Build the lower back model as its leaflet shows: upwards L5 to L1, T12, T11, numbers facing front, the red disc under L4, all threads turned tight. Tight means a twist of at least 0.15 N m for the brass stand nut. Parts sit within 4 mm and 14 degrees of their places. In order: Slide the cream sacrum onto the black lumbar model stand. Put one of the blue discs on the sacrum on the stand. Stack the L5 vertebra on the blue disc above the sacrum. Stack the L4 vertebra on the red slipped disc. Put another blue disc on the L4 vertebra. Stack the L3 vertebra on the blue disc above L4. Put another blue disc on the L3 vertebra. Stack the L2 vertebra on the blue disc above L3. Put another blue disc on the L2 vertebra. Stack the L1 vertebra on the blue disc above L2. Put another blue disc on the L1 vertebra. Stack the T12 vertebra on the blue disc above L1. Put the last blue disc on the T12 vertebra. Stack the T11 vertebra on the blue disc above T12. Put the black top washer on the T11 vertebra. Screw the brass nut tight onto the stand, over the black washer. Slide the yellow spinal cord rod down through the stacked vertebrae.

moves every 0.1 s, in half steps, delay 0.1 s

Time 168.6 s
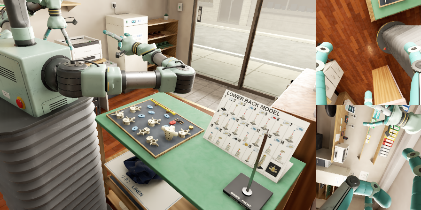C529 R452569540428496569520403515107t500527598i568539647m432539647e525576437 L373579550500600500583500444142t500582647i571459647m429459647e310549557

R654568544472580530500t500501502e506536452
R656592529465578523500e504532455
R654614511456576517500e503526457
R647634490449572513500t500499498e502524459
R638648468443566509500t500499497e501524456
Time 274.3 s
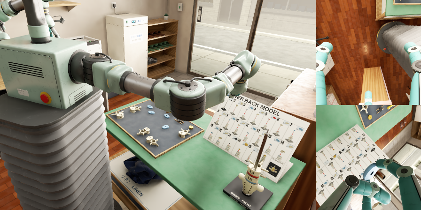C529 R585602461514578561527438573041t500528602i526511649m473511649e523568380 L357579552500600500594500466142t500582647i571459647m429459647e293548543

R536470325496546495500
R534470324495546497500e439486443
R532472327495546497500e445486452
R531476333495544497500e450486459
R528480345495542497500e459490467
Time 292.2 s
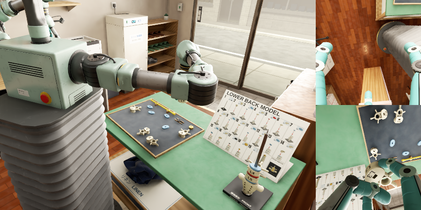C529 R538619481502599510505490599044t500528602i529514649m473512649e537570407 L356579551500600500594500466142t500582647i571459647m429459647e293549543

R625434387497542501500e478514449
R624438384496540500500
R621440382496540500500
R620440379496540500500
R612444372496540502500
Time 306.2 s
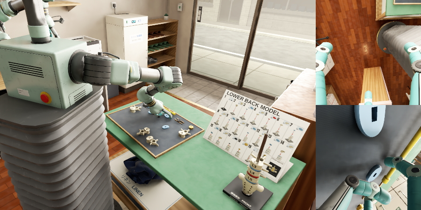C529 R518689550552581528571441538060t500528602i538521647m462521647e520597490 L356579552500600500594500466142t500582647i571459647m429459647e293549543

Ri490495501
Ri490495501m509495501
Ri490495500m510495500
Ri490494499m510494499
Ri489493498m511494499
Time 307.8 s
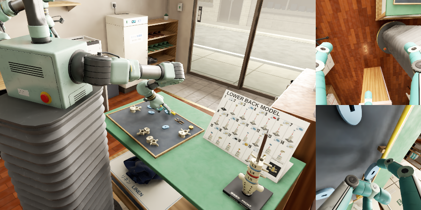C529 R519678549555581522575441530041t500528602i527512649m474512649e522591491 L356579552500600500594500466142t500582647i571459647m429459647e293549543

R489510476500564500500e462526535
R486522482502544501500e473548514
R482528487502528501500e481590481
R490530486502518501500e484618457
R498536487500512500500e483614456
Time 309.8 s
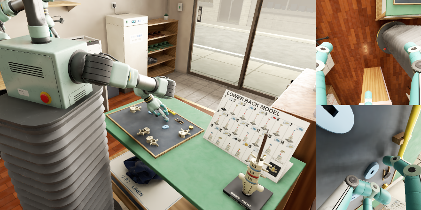C529 R517687544559581497581441496058t500528602i538518649m464518649e514611489 L356579552500600500594500466142t500582647i571459647m429459647e293549543

hold
Rm501501499
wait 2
R499486497
R500472496500498500500
R500458496500492500500
R501452494500480500500
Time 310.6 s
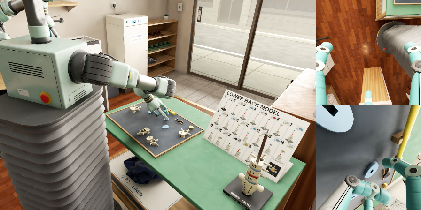C529 R517686544559581497581441496055t500528602i534519647m466520646e514610489 L356579552500600500594500466142t500582647i571459647m429459647e293549543

R501460491500462500500
R501474487499446497500
R502490485499432497500
R503498483499426497500
R506502483501422498500
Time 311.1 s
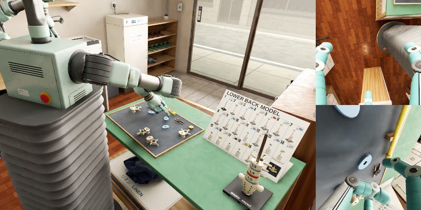C529 R517680543558580512579440516055t500528602i534519647m466520646e521607483 L356579552500600500594500466142t500582647i571459647m429459647e293549543

R506502483501420498500e550474427
R508502484504420498500
R508502486504420498500
R510504487503420499500
R510504487501420498500
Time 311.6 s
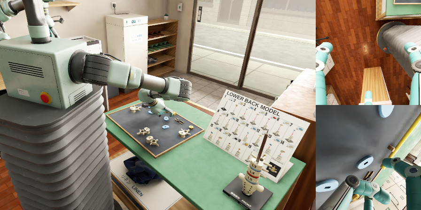C529 R518681542546579540560439552055t500528602i534519647m466520646e530603469 L356579552500600500594500466142t500582647i571459647m429459647e293549543

R512502489503420499500
R512504489503420499500e529458442
R512504491503422499500e524458454
R511508493503426499500e518462471
R508518495503440499500
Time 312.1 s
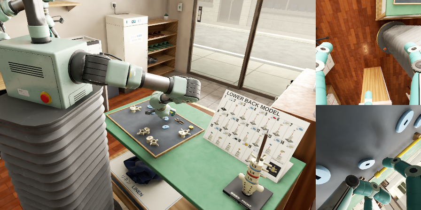C529 R520682540521578559526438574055t500528602i534519647m466520646e537596456 L356579552500600500594500466142t500582647i571459647m429459647e293548543

R505526496502454501500
R502530497
R501528498502486501500
R499520497
hold
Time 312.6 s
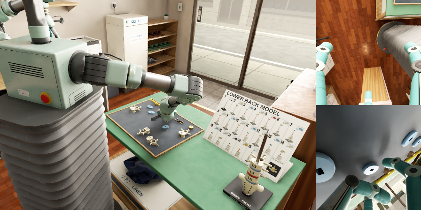C529 R520687540502578563503437578055t500528602i534519647m466520646e538594454 L356579552500600500594500466142t500582647i571459647m429459647e293549543

hold
hold
hold
Ri491496501m507496502
Ri493497502m506496502
Ri493496502m506496502
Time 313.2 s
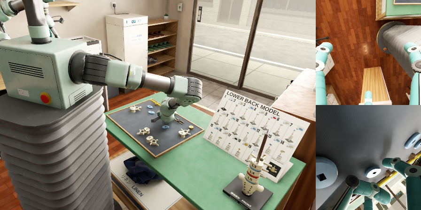C529 R521688540502578563502437577054t500528602i533519647m467519647e537595454 L356579552500600500594500466142t500582647i571459647m429459647e293549543

Ri492495501m508495501
Ri491494499m509495500
Ri489494498m510494499
Ri489494498m511494498
Ri490494498m510494498
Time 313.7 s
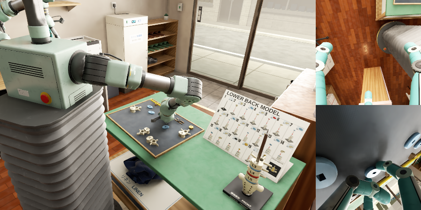C529 R520688540502577563502437577035t500528602i521512648m479512649e537595454 L356579552500600500594500466142t500582647i571459647m429459647e293549543

Ri490493497m511494497
Ri489493496m511494496
R499502497i489494496m511495496
Rm511496497
Rm511497497
hold
R499502497
R499490497
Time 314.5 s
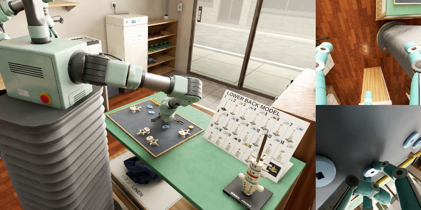C529 R521688540502577564502436577030t500528602i519509649m481509649e537595454 L356579552500600500594500466142t500582647i571459647m429459647e293549543

R500474496
R505444492500504500500
R515414483500510500500
R536392466500524500500
R558378449500538500500e522424431
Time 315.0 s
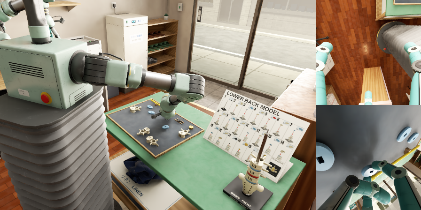C529 R522680539504577563505437577029t500528602i518505649m481508650e539591452 L356579552500600500594500466142t500582647i571459647m429459647e293549543

R577374433500550500500
R589372421500556500500
R593372412500560500500
R591374406500562500500
R589376402500562500500
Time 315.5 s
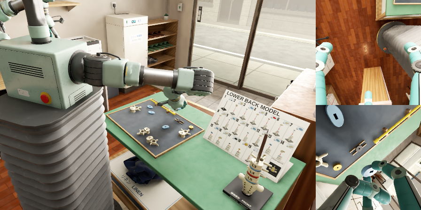C529 R538656526524577559530437571029t500528602i518505649m481508650e542578434 L356579552500600500594500466142t500582647i571459647m429459647e293549543

R587380398500564500500
R587382394500564500500
R585384390500564500500
R583388385500564500500
R581392381498564499500
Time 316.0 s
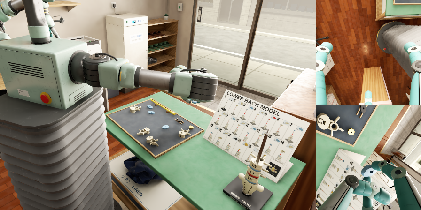C529 R555634506546577544556437553029t500528602i518505649m481508650e539572414 L356579552500600500594500466142t500582647i571459647m429459647e293549543

R580396378499566497500
R580398375499566497500
R579404373499566497500
R578408367500568500500e480504460
R577414362500570500500e483508466
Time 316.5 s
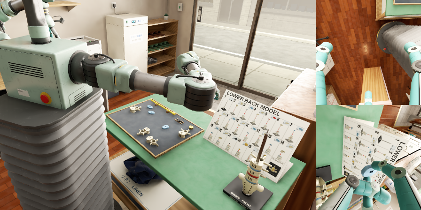C529 R571615482560577521573436525029t500528602i518505649m481508650e535572400 L356579552500600500594500466142t500582647i571459647m429459647e293549543

R574418358500570500500
R572426354498570499500
R570434350498572499500
R566440345498574499500
R562446343499574497500
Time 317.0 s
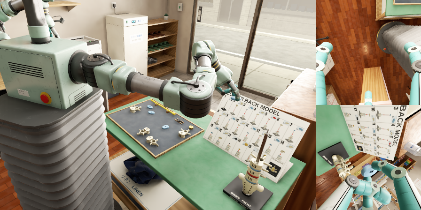C529 R585601454563577493577437490029t500528602i518505649m481508650e531572393 L357579551500600500594500466142t500582647i571459647m429459647e293549543

R555456339499576497500e490494482
R550466336498576499500e492494483
R543478336498574499500
R536490348498568499500
R526508379498554499500e491482488
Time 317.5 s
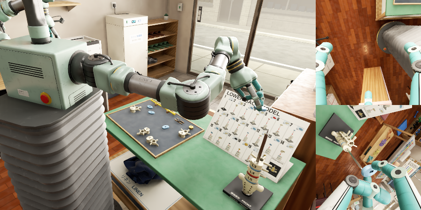C529 R596594423552577463563436455029t500528602i518505649m481508650e529571389 L357579551500600500594500466142t500582647i571459647m429459647e293549543

R516522413498538499500
R507530450498522499500
R502528478
R498518492
hold
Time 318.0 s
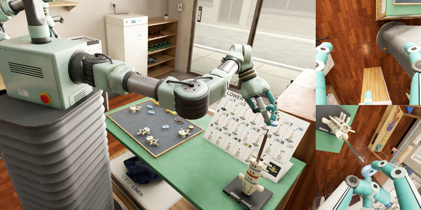C529 R599599409543577452552436444029t500528602i518505649m481508650e527569386 L357579551500600500594500466142t500582647i571459647m429459647e293549543

R497502498
hold
hold
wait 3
R496496500
R496494500
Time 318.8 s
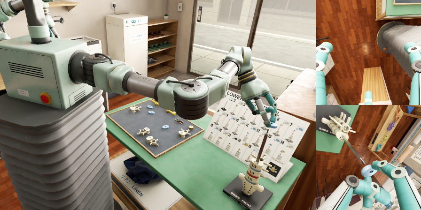C529 R599600409543577452552436444029t500528602i518505649m481508650e527569386 L357579551500600500594500466142t500582647i571459647m429459647e293549543

hold
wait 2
R496498500
R496500500502504497500
R497504498503506495500
R497508498503510495500
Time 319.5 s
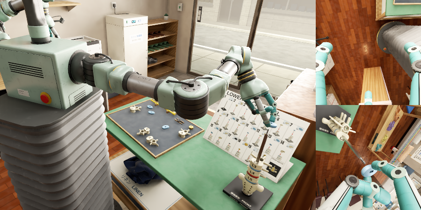C529 R598600409543576452551435443029t500528602i518505649m481508650e527569386 L357579551500600500594500466142t500582647i571459647m429459647e293549543

R498510499504512493500
R498512499504512493500
R498514499504512493500
R498514499503510495500
R497512498502508497500
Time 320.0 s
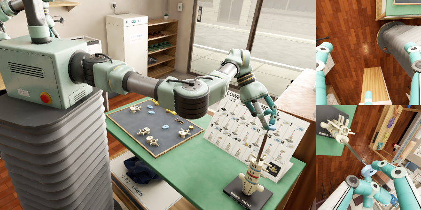C529 R598603409543576451544435438029t500528602i518505649m481508650e527569386 L357579552500600500594500466142t500582647i571459647m429459647e293549543

R497512498
R497510498
R497508498
hold
R497500498
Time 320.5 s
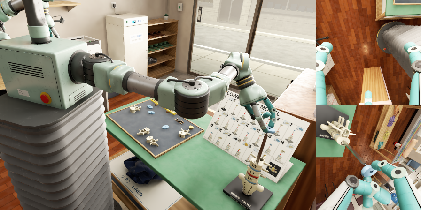C529 R598605409542576450542435436029t500528602i518505649m481508650e527569386 L357579552500600500594500466142t500582647i571459647m429459647e293549543

hold
hold
R498504499499500497500
R498510499
R497524498497502498500
R497536498497502498500e505508503
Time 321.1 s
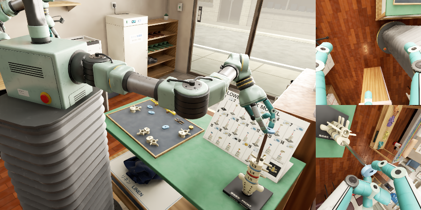C529 R598606409543575450541435436029t500528602i518505649m481508650e527569386 L357579551500600500594500466142t500582647i571459647m429459647e293549543

R496550500e503510502
R496564500497500498500e505512503
R497576498498500499500e504510505 Le502500501
R497584498e504508509
R497588498e505508510
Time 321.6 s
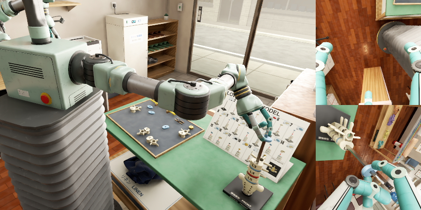C529 R598616409543574448540433438029t500528602i518505649m481508649e527570386 L357579552500600500594500466142t500582647i571459647m429459647e293549543

R497590498e509508515
R497588498
R497582498
R497570498
R497556498
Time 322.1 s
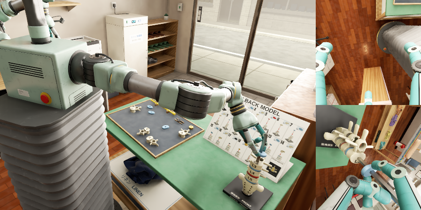C529 R598634409543574448540432438029t500528602i518505649m481508649e528572388 L357579551500600500594500466142t500582647i571459647m429459647e293549543

R497538498
R497524498
hold
hold
hold
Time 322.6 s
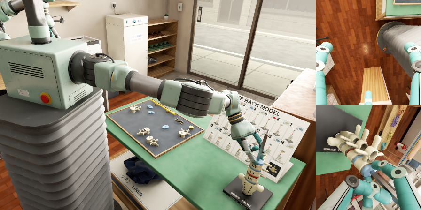C529 R598642409543574448540433438029t500528602i519505649m481508649e530572390 L357579552500600500594500466142t500582647i571459647m429459647e293549543

hold
Ri509505500m491505500
Ri507504499m492504499
Ri507504499
Ri507506499m491505499
Ri507508499m492506499
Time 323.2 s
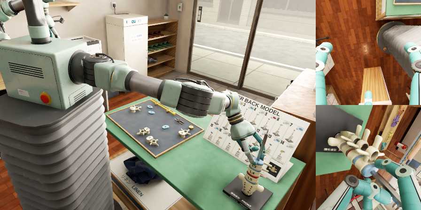C529 R598642409543574448540433438039t500528602i525509648m475512649e530572390 L357579551500600500594500466142t500582647i571459647m429459647e293549543

Ri507508500m493506499
Ri507508500m494506499
hold
Ri503503499
hold
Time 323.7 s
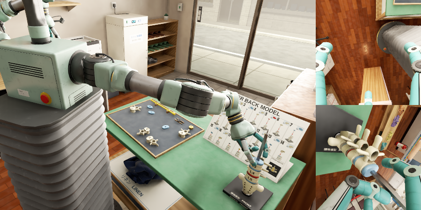C529 R598642409543574448540433438055t500528602i534519647m465520647e530572390 L357579552500600500594500466142t500582647i571459647m429459647e293549543

hold
R492492509
R486484519
R473472540
R461460558
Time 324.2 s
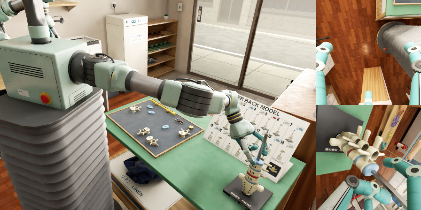C529 R597642410543574448540433438057t500528602i535520646m464521647e530572391 L357579551500600500594500466142t500582647i571459647m429459647e293549543

R449448582
R447440601502496501500
R458442625503490502500
R477446643506482506500
R498454662509474508500
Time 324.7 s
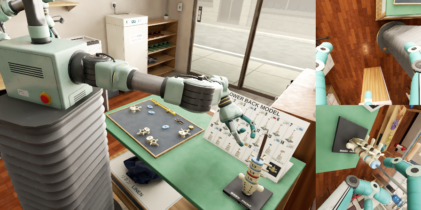C529 R589632428544575450542434438057t500528602i535520646m464521647e532571395 L356579551500600500594500466142t500582647i571459647m429459647e293549543

R511460672510468511500
R514464678511466512500
R510466681511464512500
R499472680510464514500e527492623 Le503500502
R485476679510462514500
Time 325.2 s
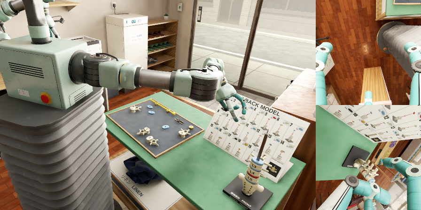C529 R592626461547581465559441444057t500528602i535520646m464521647e539571414 L357579552500600500594500466142t500582647i571459647m429459647e293549543

R473480679509462512500
R465482678509462512500
R454488676508462514500
R444494673508464514500
R430500666507464516500
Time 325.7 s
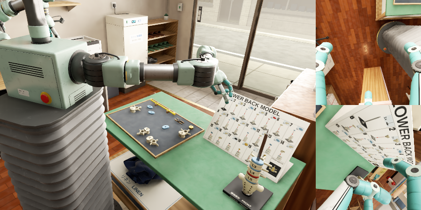C529 R587623496546587481576450458057t500528602i535520646m464521647e542569437 L356579552500600500594500466142t500582647i571459647m429459647e293549543

R417508660507464516500
R404512655506462518500
R397516650504462517500
R388520642504462517500
R380526633502462515500
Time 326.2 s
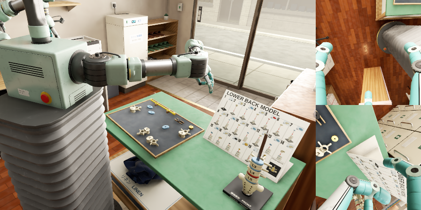C529 R571626527539592494589461477057t500528602i535520646m464521647e540569458 L356579552500600500594500466142t500582647i571459647m429459647e293549543

R368534621502462515500
R361538609501462517500
R355542601501464517500
R352546594498464518500
R346550581498464518500
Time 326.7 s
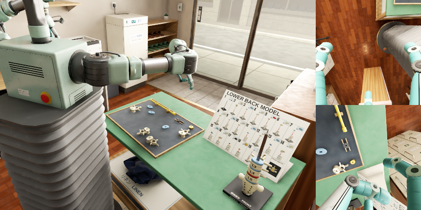C529 R545633551529596503596471499057t500528602i535520646m464521647e533573476 L356579552500600500594500466142t500582647i571459647m429459647e293549543

R342556569497462517500
R337562554497462517500
R333564545497462517500
R334566536495464516500
R334568529495464516500
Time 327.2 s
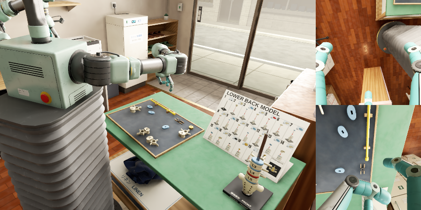C529 R515645563518598506595481524057t500528602i535520646m464521647e524579491 L356579552500600500594500466142t500582647i571459647m429459647e293549543

R335572515493464515500
R334576503492464516500
R334578491490462515500
R338580484490464515500
R352582481492466514500
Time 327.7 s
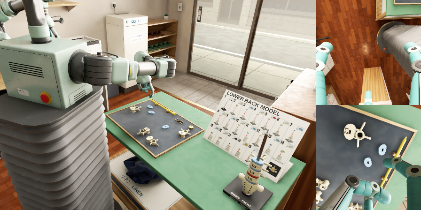C529 R483659566507600504588493547057t500528602i535520646m464521647e513589501 L356579552500600500594500466142t500582647i571459647m429459647e293549543

R374580483494472510500
R411570487496480507500
R447554491497488505500
R475534494
hold
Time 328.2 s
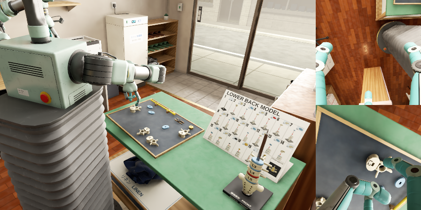C529 R462673564501600500580500560057t500528602i535520646m464521647e502599507 L356579552500600500594500466142t500582647i571459647m429459647e293549543

hold
hold
hold
hold
hold
R502496497
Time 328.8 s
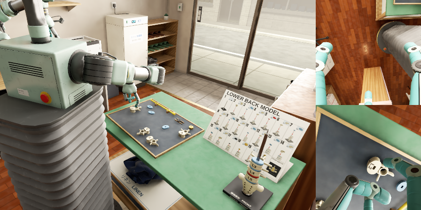C529 R462675564500600500580500560057t500528602i535520646m464521647e501601507 L356579552500600500594500466142t500582647i571459647m429459647e293549543

R505498496
hold
hold
hold
hold
R500506496
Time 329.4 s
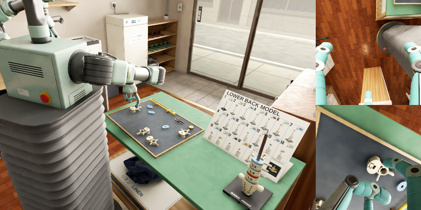C529 R462675564500600500580500560057t500528602i535520646m464521647e501601507 L356579552500600500594500466142t500582647i571459647m429459647e293549543

R500518496
R499536497500498500500
R501548498
R501548498
R501538498
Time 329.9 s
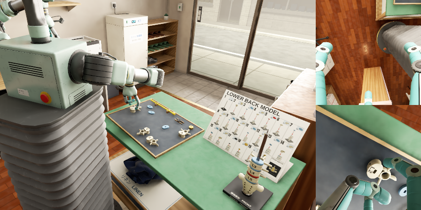C529 R462681564500600499579500561057t500528602i535520646m464521647e500604506 L356579552500600500594500466142t500582647i571459647m429459647e293549543

R502524497
hold
hold
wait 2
Ri491495501m510494500
hold
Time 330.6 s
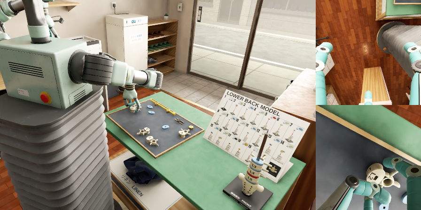C529 R462685564500600500579500561057t500528602i535520646m464521647e498607506 L356579552500600500594500466142t500582647i571459647m429459647e293549543

Ri491495501m510494500
Ri490494499m510495499
Ri489494499m511495499
Ri488495498m512495498
Ri489497498m512497498
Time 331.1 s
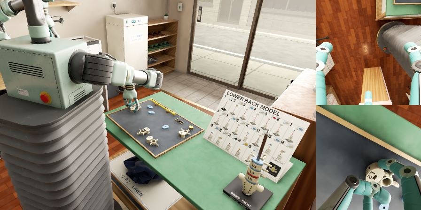C529 R462685564500600500579500561043t500528602i528513648m473513648e498607506 L356579552500600500594500466142t500582647i571459647m429459647e293549543

Ri489499497
hold
hold
R499486497
R502468497
R508444491502500501500
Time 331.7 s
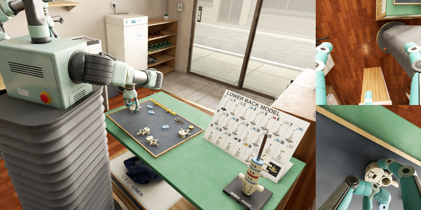C529 R462685563500600500579500561042t500528602i528513649m474512649e498607506 L356579552500600500594500466142t500582647i571459647m429459647e293549543

R520422479
R544416452503500499500
R569418423504500500500
R593426395504500500500
R607430381505500503500
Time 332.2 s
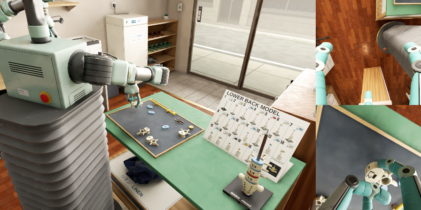C529 R467672559500600501579499561042t500528602i528513649m474512649e508599502 L356579552500600500594500466142t500582647i571459647m429459647e293549543

R612432369
R611430367505498503500
R606426363504498500500
R601422360504498500500
R595420359506498499500
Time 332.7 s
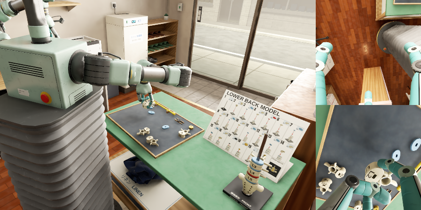C529 R487659535499600505579498561042t500528602i528513649m474512649e531589477 L356579552500600500594500466142t500582647i571459647m429459647e293549543

R593418358
R594414360504498498500
R595410366502498497500
R597406370503498495500
R600406376
